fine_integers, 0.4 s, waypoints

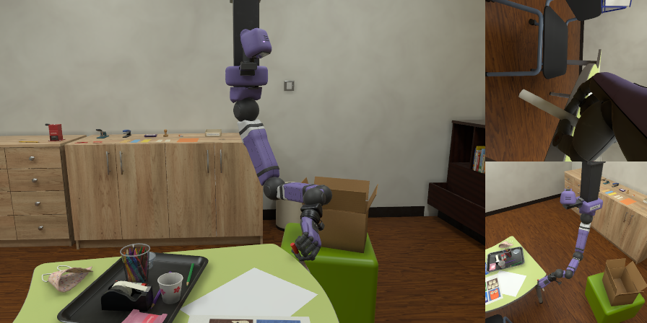R 572 129 647, 25 -67 -70, 94 34 1, 0, tips 18 36 104, 19 60 104, 7 33 73, -8 29 66, -17 31 58. Base. Camera 1642 -82 1187, -98 4 -20, 4 100 -1
57212,12874,64701,13904,19780,-5779,0,1810,3608,10377,1896,5978,10414,707,3275,7300,-839,2899,6590,-1737,3115,5820,0,0,0

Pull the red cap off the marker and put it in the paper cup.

57420,12233,64529,13895,19877,-5874,0,1844,3950,10247,1976,5549,10211,707,3282,7266,-874,2904,6399,-1667,3122,5905,1,24,0
